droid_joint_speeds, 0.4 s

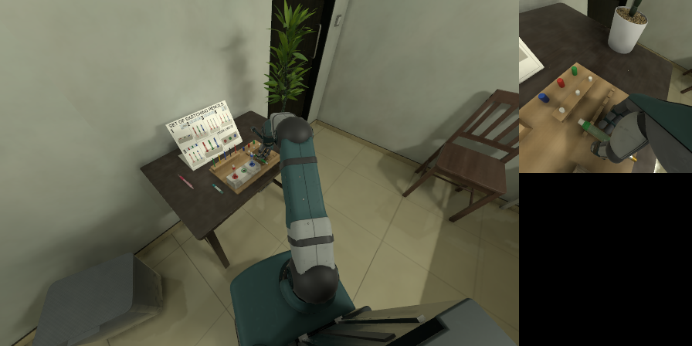R joints 11 50 78 36 58, 701 -91 40, 1 52 -86, 43 -78 -46, 25, tips 15 27 124, 21 67 126, 5 66 125. Torso joints 529. Base. Camera 14 148 728, 62 -21 -75, -32 -95 0

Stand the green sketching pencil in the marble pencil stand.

[0.00, 0.01, 0.00, -0.01, 0.00, 0.81, 0.000, 0.012, 0.000, 0.000, -0.015, 0.000, -0.002, -0.012, 0.002, 0.000, 0.000, 0.000, 0.000]
